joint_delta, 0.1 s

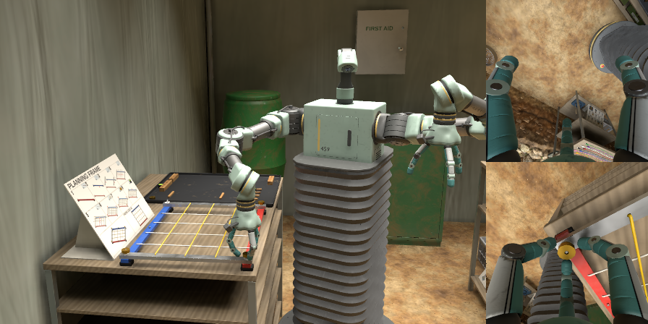R joints 87 16 -101 64 -115 93 -33, 608 -104 58, 0 0 -100, -60 -80 0, 37, tips 0 -26 146, 23 13 146, -23 13 147. L joints 119 72 -90 108 -132 148 -111, 383 417 327, 0 0 -100, 0 -100 0, 142, tips 0 82 147, 71 -41 147, -71 -41 147. Torso joints 358. Base. Camera 1870 638 743, -83 -49 -26, -51 86 -2

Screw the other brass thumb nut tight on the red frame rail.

R513495469498534476138499t500500500i499500500m500500500 L499500501501500499501500 B500500500
